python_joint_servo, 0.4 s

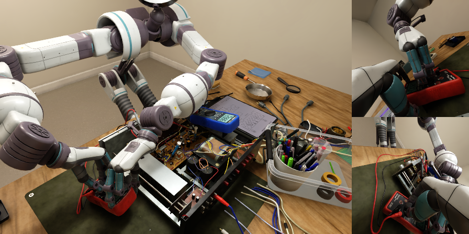R joints 50 92 -16 85 134 -81 -118, 611 -648 83, 38 5 -92, -17 98 -2, 0, tips 20 49 153, 30 65 153, 6 70 154. L joints 120 -22 -93 61 54 -25 22, 685 -625 82, 30 -40 -87, -15 88 -46, 50, tips 20 -9 153, 21 -104 154, 9 -54 91. Torso joints 273. Camera 1039 -831 667, -52 61 -60, 74 67 5
right.servo_j([0.869, 1.608, -0.278, 1.480, 2.332, -1.406, -2.058])
right.gripper.move(0.000)
right.move_thumb(0.020, 0.049, 0.153)
right.move_index(0.030, 0.065, 0.153)
right.move_middle(0.006, 0.070, 0.154)
left.servo_j([2.103, -0.376, -1.618, 1.061, 0.946, -0.445, 0.378])
left.gripper.move(0.050)
left.move_thumb(0.020, -0.009, 0.153)
left.move_index(0.021, -0.104, 0.154)
left.move_middle(0.009, -0.054, 0.091)
torso.move(0.273)

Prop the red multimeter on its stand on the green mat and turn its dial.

right.servo_j([0.951, 1.793, -0.620, 1.570, 2.725, -1.000, -1.947])
right.move_thumb(0.024, 0.054, 0.152)
right.move_index(0.030, 0.064, 0.154)
right.move_middle(0.006, 0.069, 0.153)
left.servo_j([2.105, -0.386, -1.622, 1.047, 0.962, -0.448, 0.370])
left.gripper.move(0.034)
left.move_thumb(0.021, -0.018, 0.153)
left.move_index(0.022, -0.097, 0.154)
left.move_middle(0.009, -0.054, 0.088)
